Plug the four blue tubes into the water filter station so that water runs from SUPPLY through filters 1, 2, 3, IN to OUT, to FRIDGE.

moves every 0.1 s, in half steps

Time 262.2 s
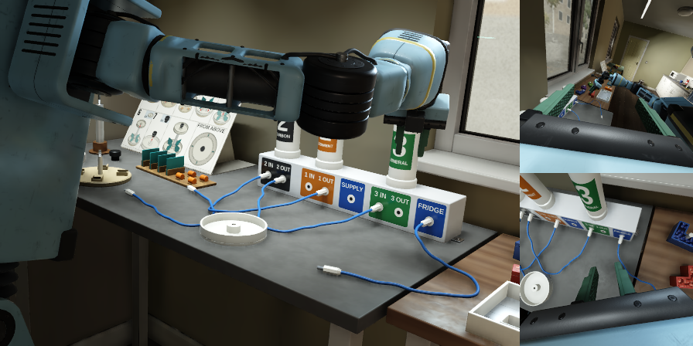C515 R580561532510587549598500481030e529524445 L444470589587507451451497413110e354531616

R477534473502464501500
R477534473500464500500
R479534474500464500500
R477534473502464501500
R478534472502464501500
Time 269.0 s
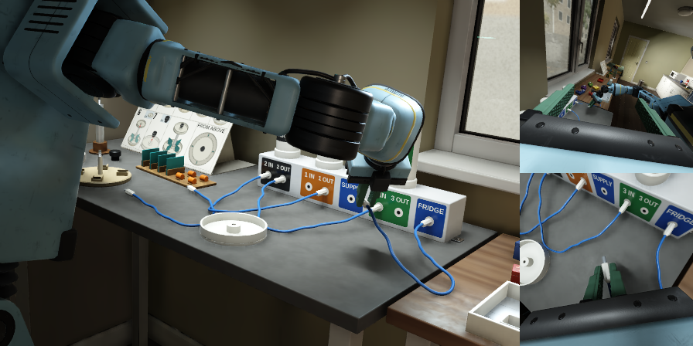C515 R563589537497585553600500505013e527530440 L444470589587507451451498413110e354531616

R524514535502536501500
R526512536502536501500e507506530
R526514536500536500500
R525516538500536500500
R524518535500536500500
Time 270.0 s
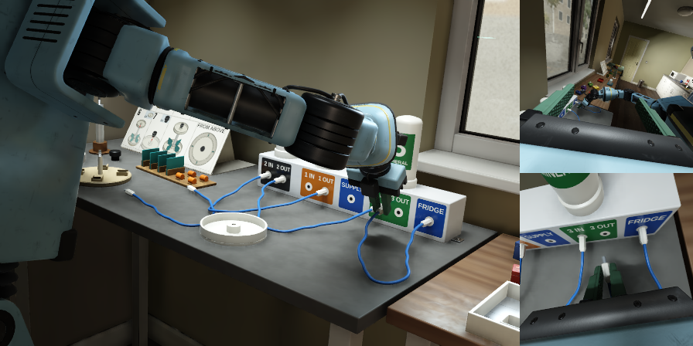C515 R578599557531585543581500441013e529539463 L444470589587507451451498413110e354531616

R525530532500524500500
R520526523500514500500
R511516512500506500500
hold
hold
R500500500
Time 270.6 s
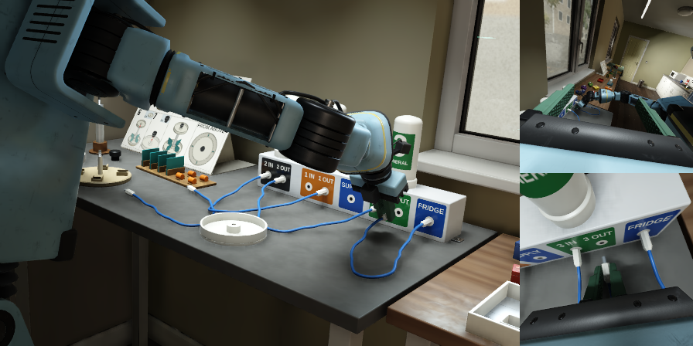C515 R581604561535585540575500433013e527543472 L444470589587507451451498413110e354531616

hold
R501500503
R509502509
R518504516
R519504519498502499500
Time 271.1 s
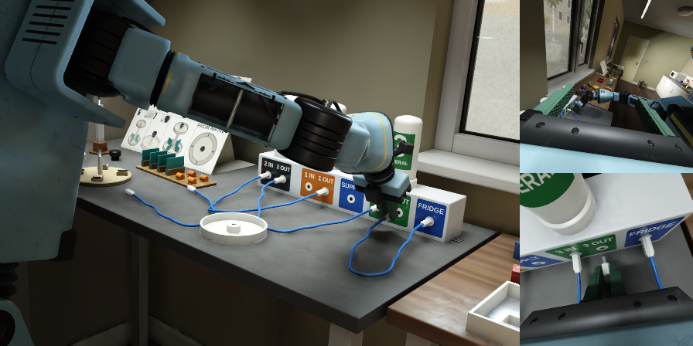C515 R584604564535585540575500433013e527543476 L444470589587507451451498413110e354531616

R517502518
R513500517
R513498513
R513498513503500499500
R518498516503500497500
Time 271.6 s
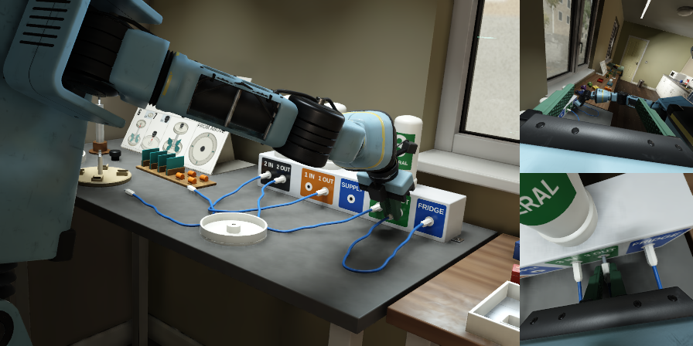C515 R586604566534586539574500433013e525543483 L443470588587507451451498413110e354531616

hold
hold
hold
hold
R507500504
R499498496
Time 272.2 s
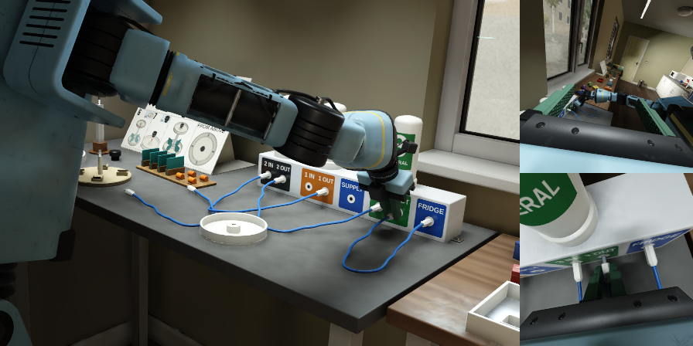C515 R586604566535586539575500433013e525543482 L443470589587507451451498413110e354531616

R497498495
R497498495503500497500
R496498499
R501498503
R506500508
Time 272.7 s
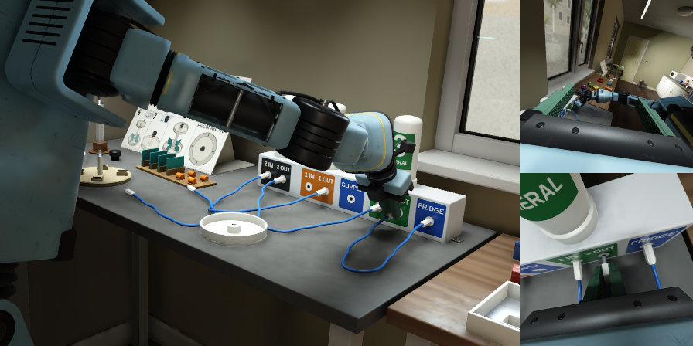C515 R586604566537584541574500433013e526543479 L444470589587507451451498413110e354531616

R509500509
R511500512
R511498512503500499500
R509500509
hold
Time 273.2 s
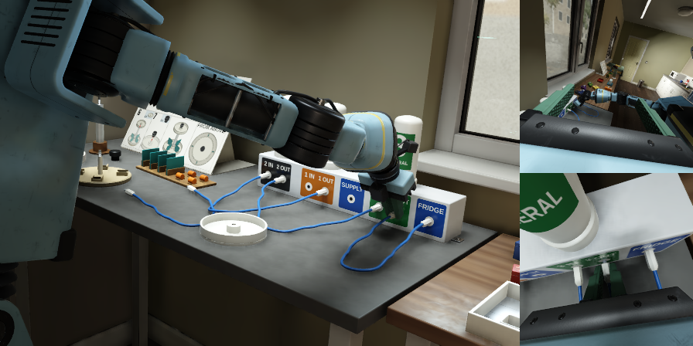C515 R587604567536584541575500433013e525544483 L443470589587507451451498413110e354531616

hold
hold
R511498512503500497500
R516498516
R517498518
R515496518503502497500
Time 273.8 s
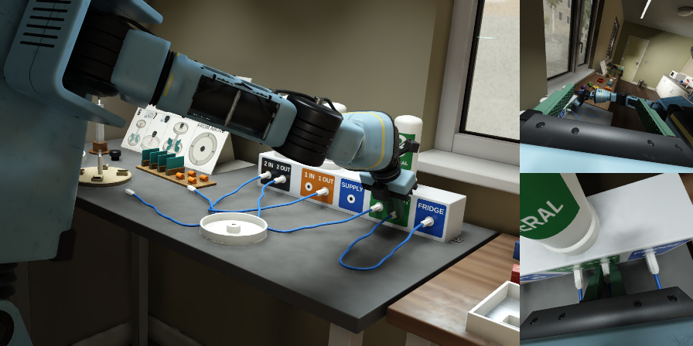C515 R588604568536584540575500433013e524544485 L443470588587507451451498413110e354531616

R516498516
R516498516506500496500
hold
hold
R509498509503502497500
R503498503
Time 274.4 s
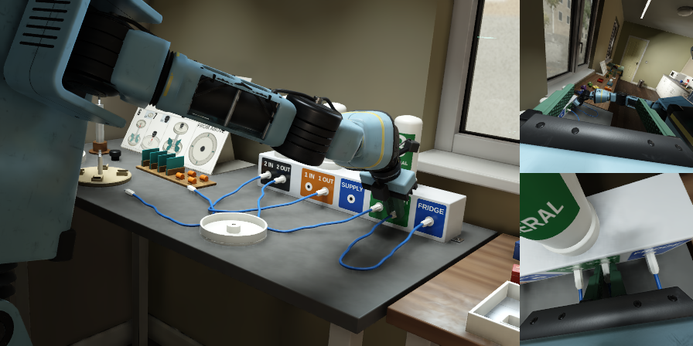C515 R588604568536584540574500433013e524543486 L443470588587507451451498413110e354531616

R502498501503500499500
R500498500
hold
hold
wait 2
R499498497
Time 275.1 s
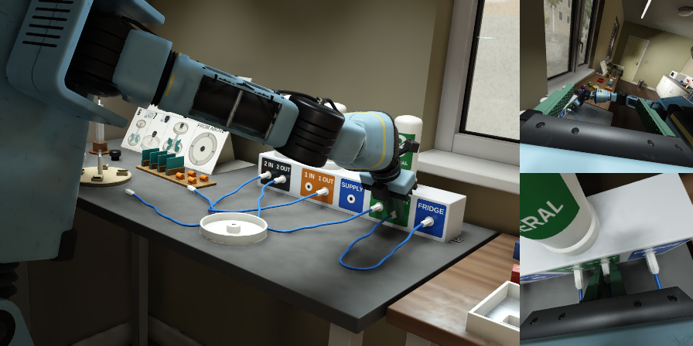C515 R588604568536584541574500433013e525543484 L444470589587507451451498413110e354531616

R497498497500500500500
R496498494
hold
hold
R499498497500500500517
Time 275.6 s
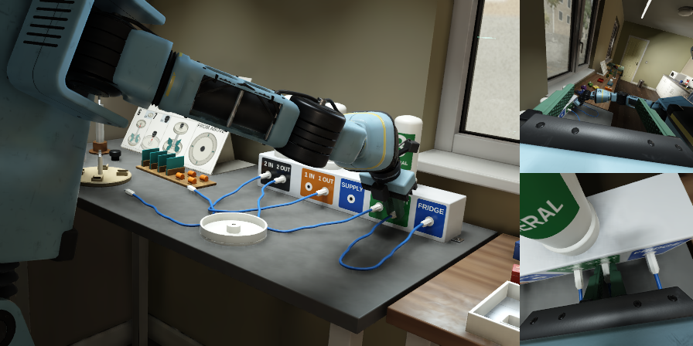C515 R588604568536584541574500433015e525543484 L444470589587507451451498413110e354531616

R498498499
R500498500
hold
hold
hold
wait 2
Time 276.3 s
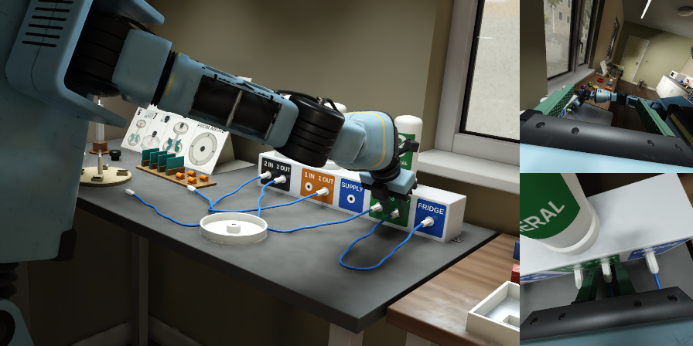C515 R588604568536584541574500433030e525543484 L444470589587507451451498413110e354531616

hold
R492484493
R483468488
R472464495
R458474513
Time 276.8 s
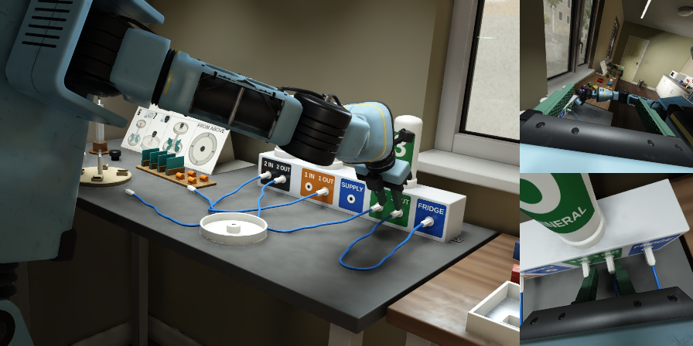C515 R583598567537584541574500433030e527541479 L444470589587507451451498413110e354531616

R452490530
R458504539
R480520535
R503532524
R510532514
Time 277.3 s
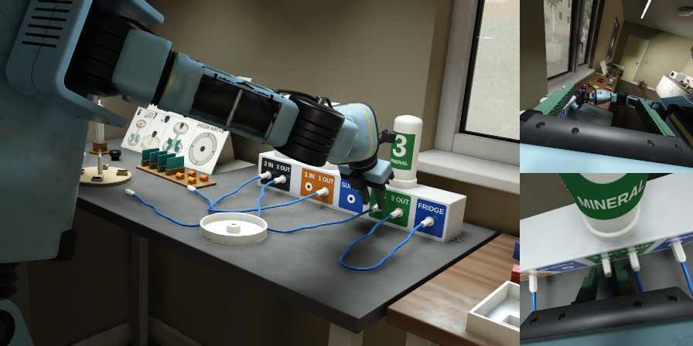C515 R577602576536584540574500433030e525543484 L444470589587507451451498413110e354531616

R509522509
hold
R501502503
hold
R500500500
R500500500500500500470
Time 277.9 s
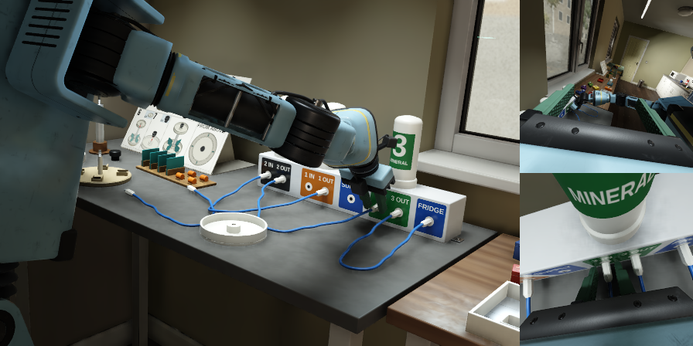C515 R578604577536584541574500433030e524544487 L444470589587507451451498413110e354531616

hold
R500500500
hold
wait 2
R504498506503500499500
R509498509503500497500
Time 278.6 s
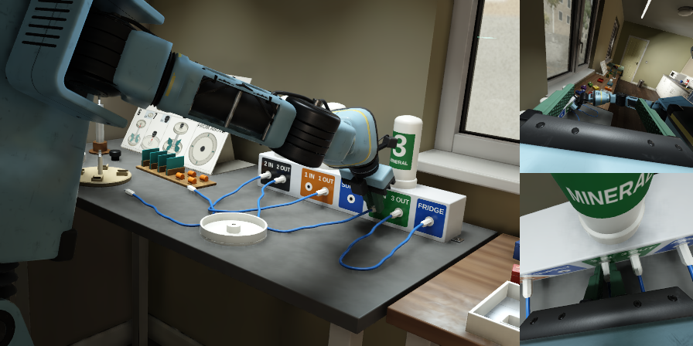C515 R578604577537584541574500433013e524544487 L444470589587507451451498413110e354531616

R514498515
R517498518503500497500
R516498516506500496500
R514496515506500496500
R508496507503500499500
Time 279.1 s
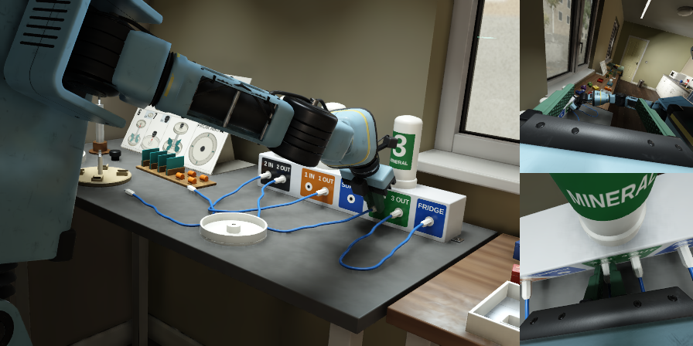C515 R579604577537584541575500433013e523545489 L443470588587507451451498413110e354531616

R500498500
R497498497502500501500
R495498496
hold
hold
R494498494497500501500
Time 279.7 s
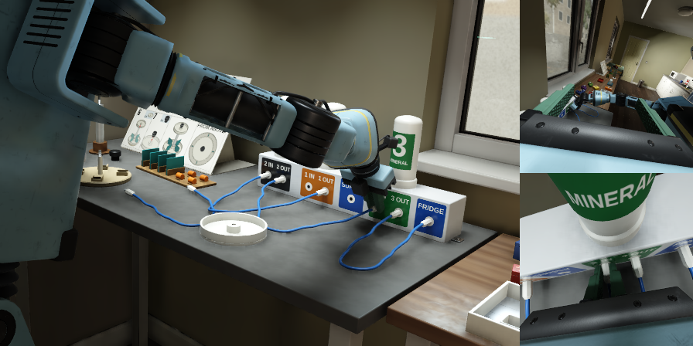C515 R579604577536584541574500433013e524545487 L444470589587507451451498413110e354531616

R491498491
hold
hold
hold
R496498494499500502517
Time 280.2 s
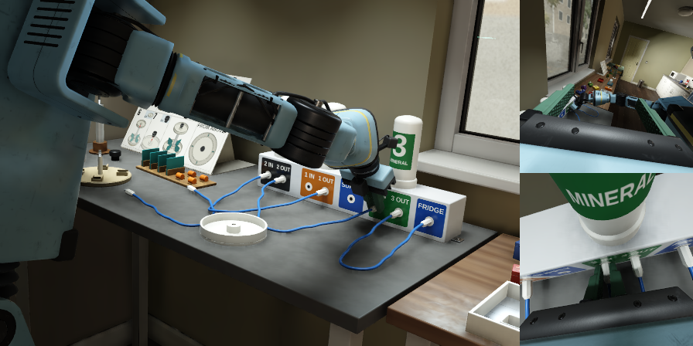C515 R579604577537584541574500433013e524545487 L444471589587507451451497413110e354531616

R498498499
hold
hold
hold
hold
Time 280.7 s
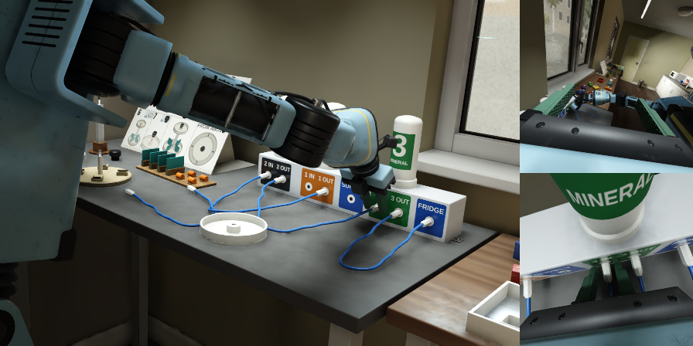C515 R579604577536584541574501433030e523544487 L444470589587507451451498413110e354531616

R500500500501500498500
hold
hold
hold
R491478489500500500503
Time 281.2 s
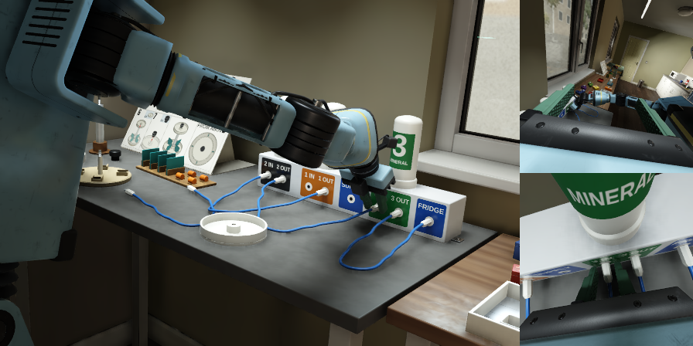C515 R578604577537584541574500433030e523545487 L444470589587507451451498413110e354531616

R477454480e520474458
R452446486500494500500
R426456501500486500500
R407474520500482500500
R398486534502478501500
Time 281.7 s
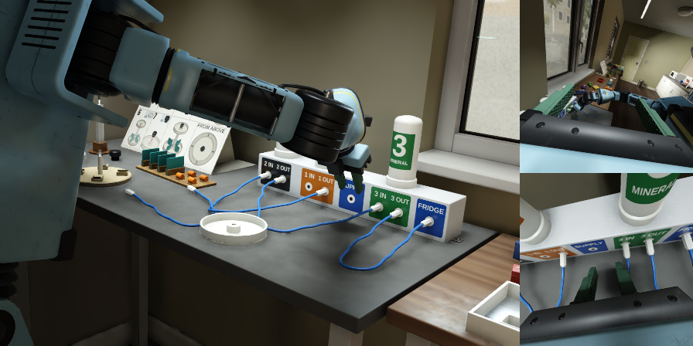C515 R560593577533583545581500441033e527540477 L444470589587507451451498413110e354531616

R394494541502476501500
R396496541503476499500
R394500541503476499500
R394502539502476501500
R394502539502476501500e492506531
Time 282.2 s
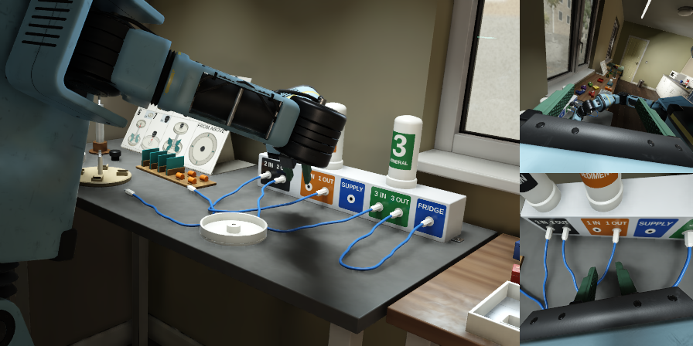C515 R534592587523582552591500459033e525543482 L444470589587507451451498413110e354531616

R394502539503476499500
R394504539503474499500
R395508537502474501500
R395512537504474501500
R393512536504472501500
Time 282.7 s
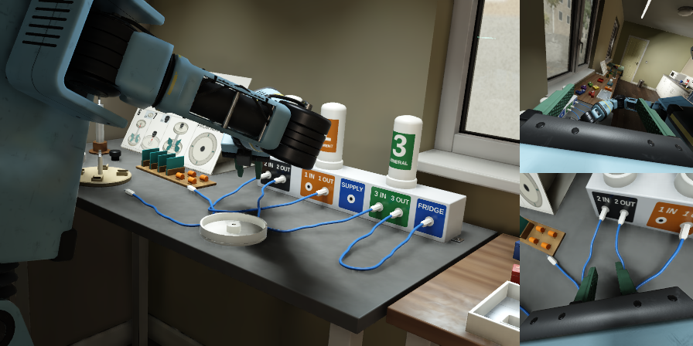C515 R505594598510581558598500483033e521547492 L444470589587507451451498413110e354531616

R393512536504472499500e475512544
R394514534503472499500
R398514534502472501500
R406516530504474501500
R427512522502480501500
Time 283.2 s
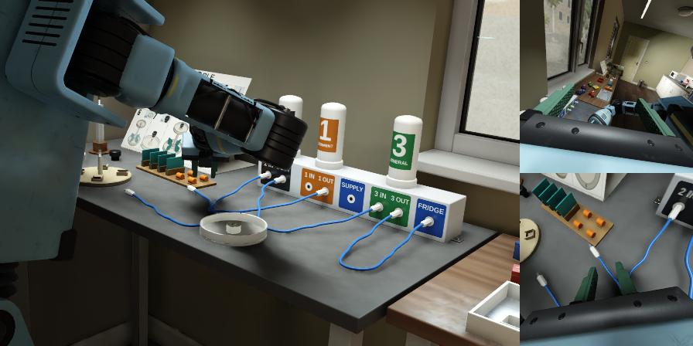C515 R475599608494579561599500511033e512551505 L444470589587507451451498413110e354531616

R449508515502486501500
R474504508502492501500
R493502502
hold
hold
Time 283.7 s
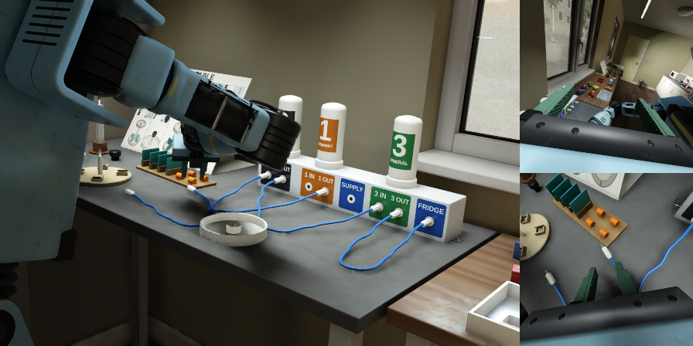C515 R470600610490579561599500516033e510552508 L444470589587507451451498413110e354531616

R499506508498494499503
R499514516496486499500
R500520525494478498500
R503524530492474497500
R500526532492474497500
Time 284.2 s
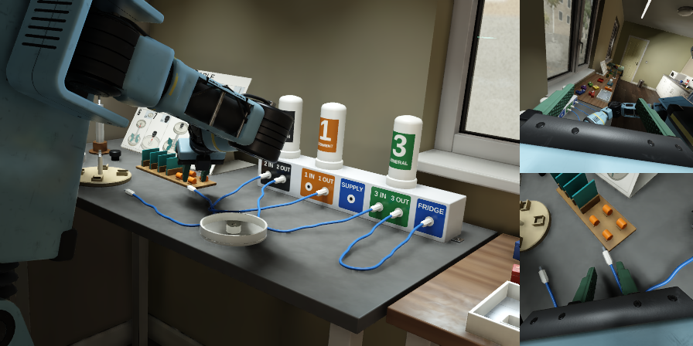C515 R470604615482582555595500531036e507550513 L444470589587507451451498413110e354531616

R500528532492474497500
R497528528497480497500
R494528523499490497500
R495528515498496499500
R497520509
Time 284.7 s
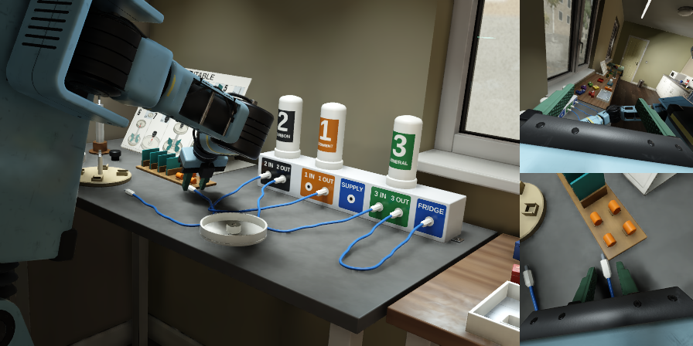C515 R469612622475584548589500545036e498551521 L444470589587507451451498413110e354531616

R499512504
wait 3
R500502500
R500504500
hold
hold
R500502500500500500464
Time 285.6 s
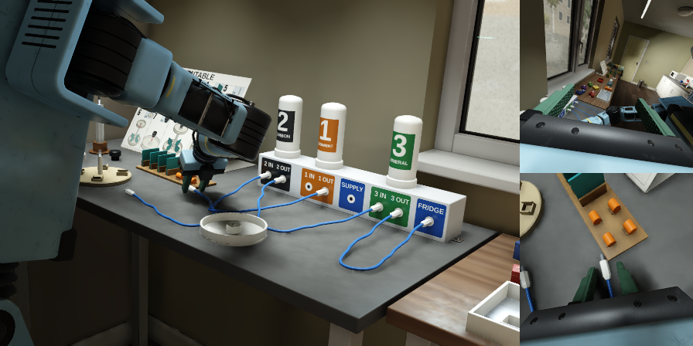C515 R469613622476584549589500545036e497552522 L444470589587507451451498413110e354531616

hold
hold
R496500499
hold
hold
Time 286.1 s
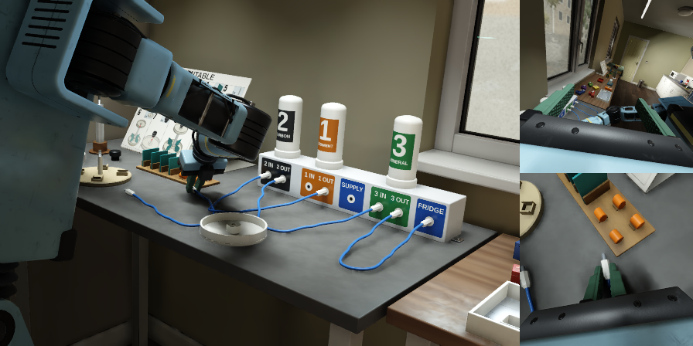C515 R469613622476584549589500545013e497552521 L444470589587507451451498413110e354531616

hold
hold
hold
hold
hold
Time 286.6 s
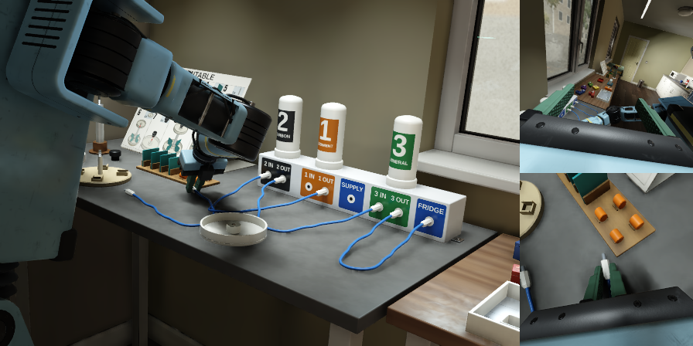C515 R468613622476584549589500545013e497552521 L444470589587507451451498413110e354531616

R500476500
R505450497
R527434490500510500500
R549434480500520500500
R566446471502528501500
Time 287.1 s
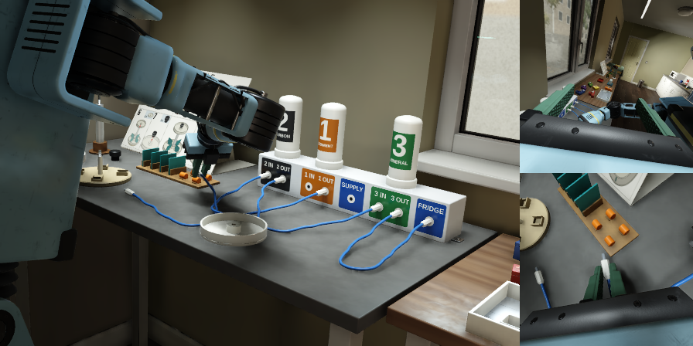C515 R474600620480584551593500538013e505546518 L444470589587507451451498413110e354531616

R577460465502534501500
R584470463499536502500e548478451
R586474463499536502500
R589482460500534500500
R592486457503534499500
